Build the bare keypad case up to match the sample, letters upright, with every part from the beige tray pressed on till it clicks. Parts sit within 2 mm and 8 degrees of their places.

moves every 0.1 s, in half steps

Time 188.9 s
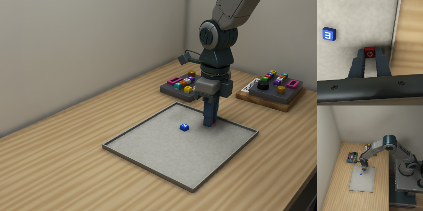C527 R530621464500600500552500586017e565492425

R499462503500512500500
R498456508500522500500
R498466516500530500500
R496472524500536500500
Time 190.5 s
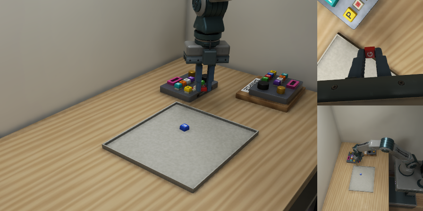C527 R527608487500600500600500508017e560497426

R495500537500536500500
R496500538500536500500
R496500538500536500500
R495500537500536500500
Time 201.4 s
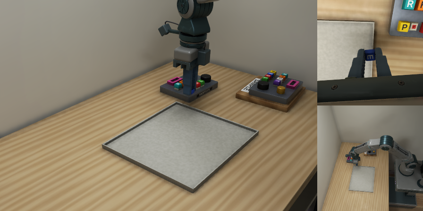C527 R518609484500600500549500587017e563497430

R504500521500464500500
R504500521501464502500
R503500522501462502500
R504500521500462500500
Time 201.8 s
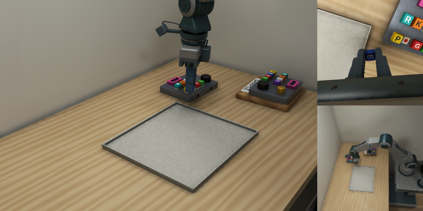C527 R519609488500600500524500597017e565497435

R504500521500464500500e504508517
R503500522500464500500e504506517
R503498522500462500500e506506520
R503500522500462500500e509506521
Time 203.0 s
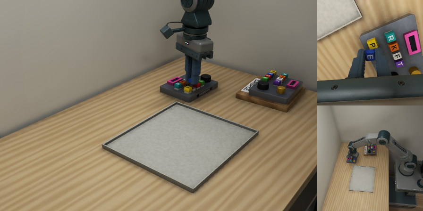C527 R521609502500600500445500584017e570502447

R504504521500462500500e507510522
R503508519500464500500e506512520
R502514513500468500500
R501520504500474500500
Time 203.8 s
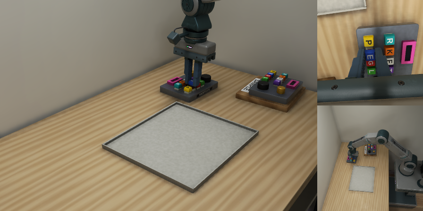C527 R521612505500600500424500564017e571505452

hold
R500500500500500500490
R502504499
R502510499
R502510499
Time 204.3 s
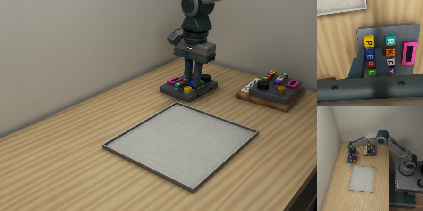C527 R521613505500600500424500564017e571505452

R500508500
R500508500
R500510500
R500512500
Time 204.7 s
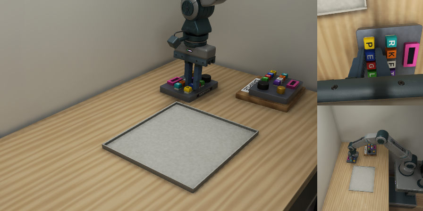C527 R521615505500600500424500564017e571506453

R500510500
R500514500
R500518500
hold
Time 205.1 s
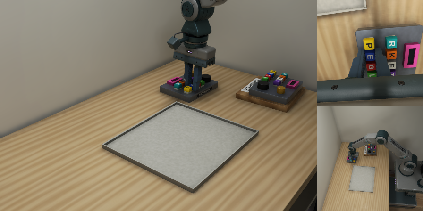C527 R521616505500600501424500564017e571506453

R500514500
R500506500
R500496500
R500494500
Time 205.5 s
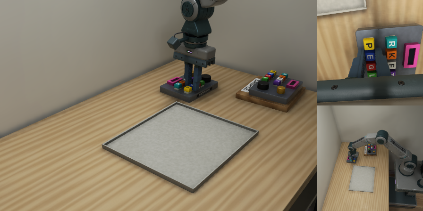C527 R521616505500600500424500565017e571506453

hold
hold
R500494500500500500510
R500494500500500500507
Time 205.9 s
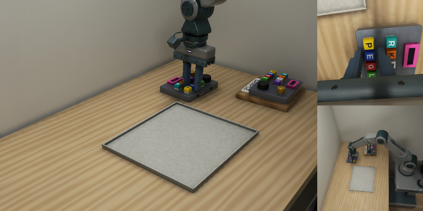C527 R521615505500600500424500565026e571506453

R502496499
hold
hold
hold
R491482494
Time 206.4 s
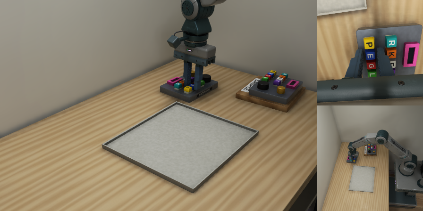C527 R521615505500600500424500565024e571506453

R481466486500500500510
R460470471
R449490462
R450506464
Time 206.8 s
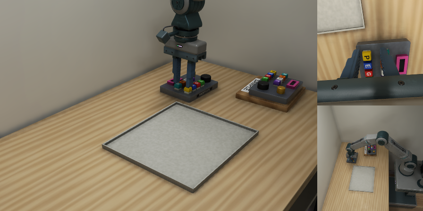C527 R513610499500600500424500565034e569504449

R465510475
R482508488
hold
hold
hold
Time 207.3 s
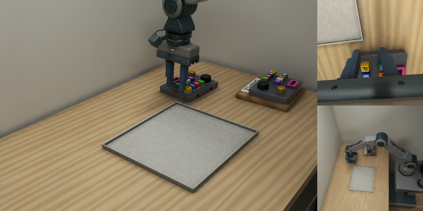C527 R509611496500600500424500565034e566506448

R503518501500502500500
R504534502
R505540504
R504532502
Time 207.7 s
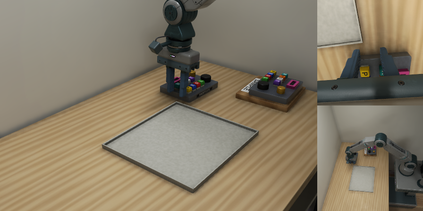C527 R510617497500600500424500565034e565508450

R504522502
R503514505
R505506508
R509502513
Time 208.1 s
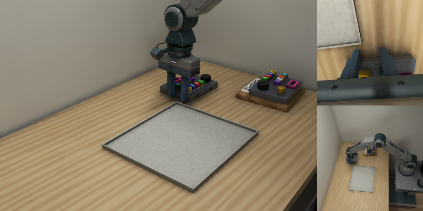C527 R511620497500600500424500565034e564510451

R513500523500498500500
R517500537
R523500550500498500500
R529500560502498499500
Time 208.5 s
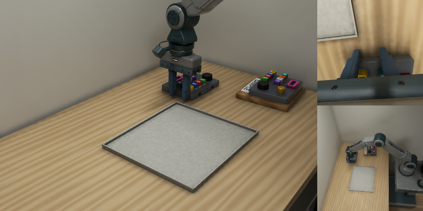C527 R512620502500600499423500564034e565512454

R535500568502498499500
R536500570
R536500570500496500500
R533500569
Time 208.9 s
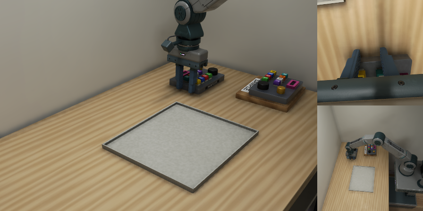C527 R518620514500600499422501562034e569516460

R531502566503496501500e509522525
R529500560e509520521
R527500552502498499500
R525500548502498499500
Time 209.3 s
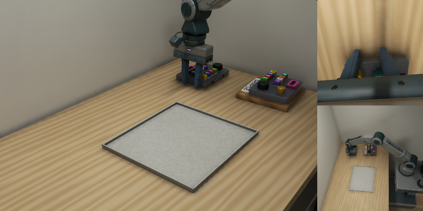C527 R522621524500600499421500561034e571520465

R520498537
R515498526
hold
hold
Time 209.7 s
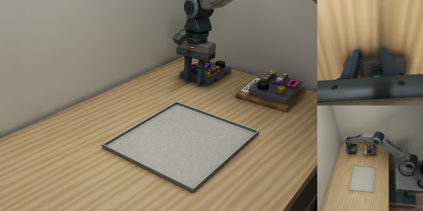C527 R524620529500600499420500560034e572522467

R503500505502498499500
hold
hold
R499498498
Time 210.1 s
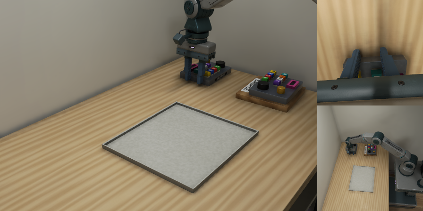C527 R525620529500600500420500560034e572522467

R495490492
R493466490
R497444495500502500500
R500444500500514500500
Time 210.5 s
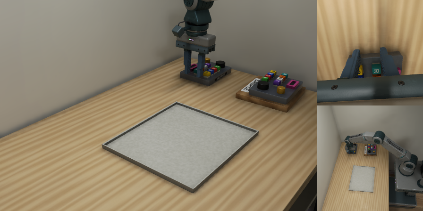C527 R524612528500600500421500561034e573518465

R501458502500526500540
R501468502500534500540
R504470502500536500540
R507472503500536500540
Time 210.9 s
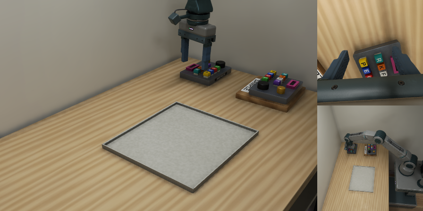C527 R524606528500600500437500578090e573515463

R508472505500536500534
R509472506500536500500
R512474507499536498500
R514476507499536498500
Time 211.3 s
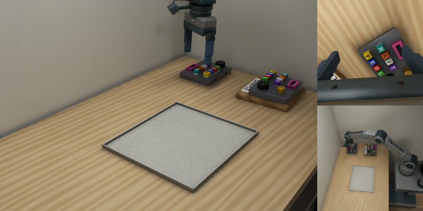C527 R526600529500600500460500592109e573513461

R515476509500538500500
R517476508500536500500
R517478508500536500500
R517478508500536500500
